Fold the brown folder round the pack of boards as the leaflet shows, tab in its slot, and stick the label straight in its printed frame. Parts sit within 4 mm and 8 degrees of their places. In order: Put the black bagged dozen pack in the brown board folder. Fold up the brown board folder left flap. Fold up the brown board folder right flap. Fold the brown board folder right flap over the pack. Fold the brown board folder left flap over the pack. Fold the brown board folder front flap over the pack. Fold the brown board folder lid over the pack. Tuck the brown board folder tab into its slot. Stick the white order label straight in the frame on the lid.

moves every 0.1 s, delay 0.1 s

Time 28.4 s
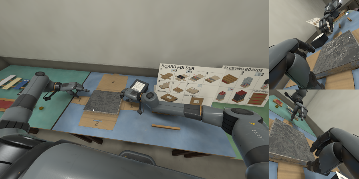C550 R482634342457586526426450545025t517526624i525569625m506566624r486567621e597583280 L400636356549587511416550481071t517513622i529395624m506456575r487460567e388587271 E512550

Rt500467497i503530497m500484463r501475458
Rt500476496m500493468r500488459
Rm500500484r500498475
Rm500500492r500499491
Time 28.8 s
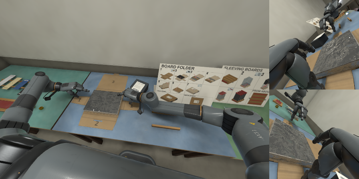C550 R482634342457586526426450545065t517492623i529602625m506544583r487540579e597583280 L400636356549587511416550481071t517513622i529395624m506456575r487460567e388587271 E512550

Ri500501500r500499495
hold
hold
hold
